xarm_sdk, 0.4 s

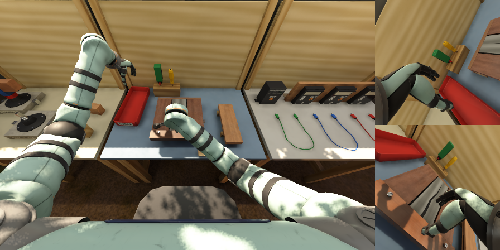R 443 52 960, 1 0 -100, 100 0 1, 65, tips 12 1 104, 18 78 105, 3 78 105. L 618 283 1097, 7 15 -99, -96 29 -2, 63, tips 12 -2 105, 18 -77 106, 3 -77 106. Base. Head 0 52. Camera 80 3 1456, 59 0 -81, 0 -100 0
right.set_servo_cartesian([442.7, 51.6, 959.9, 179.5, -0.1, 89.9])
right.set_gripper_position(681)
right.move_thumb(12.3, 0.9, 104.3)
right.move_index(17.6, 78.2, 105.4)
right.move_middle(3.3, 78.0, 105.2)
left.set_servo_cartesian([617.6, 282.6, 1096.6, -178.6, 9.5, -106.5])
left.set_gripper_position(665)
left.move_thumb(12.3, -1.5, 104.6)
left.move_index(18.1, -77.2, 105.6)
left.move_middle(3.0, -77.1, 105.6)
base.move(0.0, 0.0, 0.0)
head.move(-0.1, 52.0)

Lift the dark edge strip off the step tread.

right.set_servo_cartesian([447.2, 50.3, 957.8, 179.7, -0.1, 89.9])
right.set_gripper_position(679)
right.move_thumb(12.4, 0.7, 104.3)
right.move_index(17.6, 77.7, 105.4)
right.move_middle(3.4, 77.8, 105.3)
left.set_servo_cartesian([622.6, 281.3, 1093.6, -178.8, 9.5, -106.5])
left.set_gripper_position(668)
left.move_thumb(12.3, -1.3, 104.6)
left.move_middle(3.1, -77.2, 105.5)
base.move(-28.2, 3.7, 0.0)
head.move(0.0, 51.9)
